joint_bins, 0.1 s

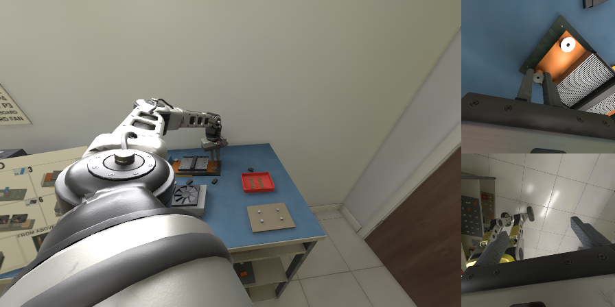R joints 50 87 -20 128 -72 115 -137, 280 -356 1143, 0 0 -100, 0 -100 0, 110. L joints 72 80 -97 58 -79 67 -121, 356 638 884, 0 0 -100, -99 13 0, 18. Torso joints 471. Base. Head 57 36. Camera 87 74 1361, 44 68 -58, 84 -54 0

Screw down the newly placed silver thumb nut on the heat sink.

128 128 128 128 128 128 128 255 127 128 129 128 127 128 174 75 128 128 128 128 128 128
